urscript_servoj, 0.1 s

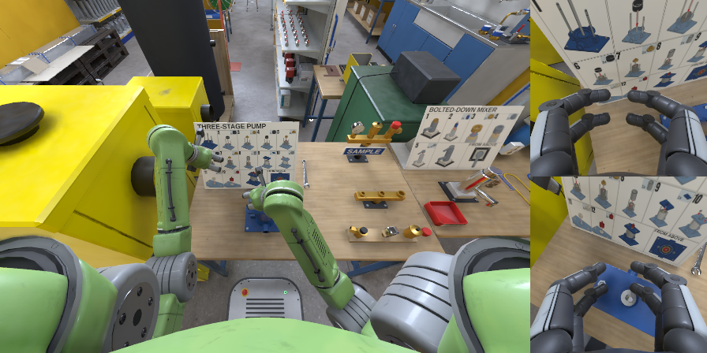R joints -39 -44 71 103 31 -117 140, 407 23 174, 52 25 -82, 43 -90 0, 33, tips 18 -25 147, 18 25 147, -18 25 147, -18 -24 146. L joints 7 -37 96 63 49 -118 111, 534 209 188, 46 -12 -88, -26 -97 -1, 21, tips 18 18 130, 18 -18 131, -18 -19 131, -18 18 131. Torso joints 741. Base. Head 0 55. Camera 104 0 717, 57 0 -82, 0 -100 0
servoj([-0.6811, -0.7645, 1.2385, 1.7893, 0.5441, -2.0355, 2.4384]) # right
rq_move(188) # right
set_thumb([0.018, -0.025, 0.147]) # right
set_index([0.018, 0.025, 0.147]) # right
set_middle([-0.018, 0.025, 0.147]) # right
set_ring([-0.018, -0.024, 0.146]) # right
servoj([0.1199, -0.6424, 1.6796, 1.0970, 0.8619, -2.0518, 1.9358]) # left
rq_move(214) # left
set_thumb([0.018, 0.018, 0.130]) # left
set_index([0.018, -0.018, 0.131]) # left
set_middle([-0.018, -0.019, 0.131]) # left
set_ring([-0.018, 0.018, 0.131]) # left
set_torso([0.741])
set_base([0.000, 0.000, 0.0000])
set_head([0.0005, 0.9587])

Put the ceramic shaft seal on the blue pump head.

servoj([-0.6704, -0.7533, 1.2408, 1.7769, 0.5497, -2.0352, 2.4315]) # right
rq_move(187) # right
set_middle([-0.018, 0.023, 0.146]) # right
rq_move(213) # left
set_thumb([0.018, 0.018, 0.131]) # left
set_base([0.000, 0.000, 0.0002])
